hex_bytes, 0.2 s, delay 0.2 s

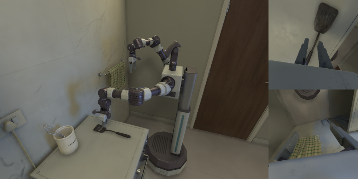R -20 446 1243, 0 100 0, -33 0 -94, 104. L -243 735 750, -11 99 0, 24 2 97, 29. Camera 1683, 0 48 88, 100 1 0

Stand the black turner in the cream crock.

8008008008008008000007AD85B8967ED70485FB98
